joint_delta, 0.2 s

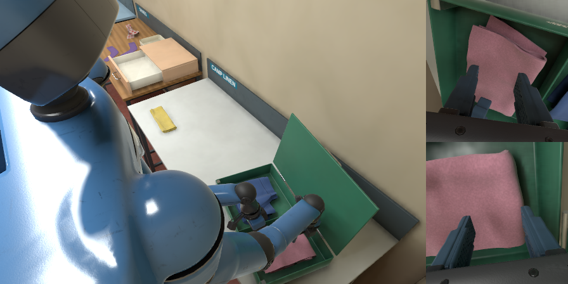R joints -7 28 49 0 -77 113, 579 -150 74, 0 0 -100, 96 -27 0, 60. L joints -35 5 92 12 -81 21, 422 -78 141, 11 -32 -94, 25 92 -29, 47. Torso joints 843. Base. Camera 40 -393 1111, 38 60 -70, 83 -56 -4

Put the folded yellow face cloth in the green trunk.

R500488551500461495500 L509499508495484498514 B500500500
